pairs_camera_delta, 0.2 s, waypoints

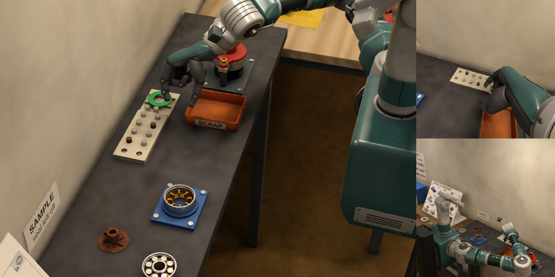R -61 -87 1495, -15 93 33, -93 -24 28, 25, tips 15 19 125, 15 75 126, 6 43 74, -10 40 66, -22 39 60. Camera 1025, 1 -74 -67

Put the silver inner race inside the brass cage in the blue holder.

position x=-2 y=-33 z=+42 rotation rx=+0.7 ry=+5.2 rz=+3.9 grip=+1 thumb thumb_x=+0 thumb_y=-1 thumb_z=+0 index index_x=+0 index_y=+0 index_z=+0 middle middle_x=+0 middle_y=+0 middle_z=-1 ring ring_x=+1 ring_y=+0 ring_z=+0 little little_x=+0 little_y=+0 little_z=+0
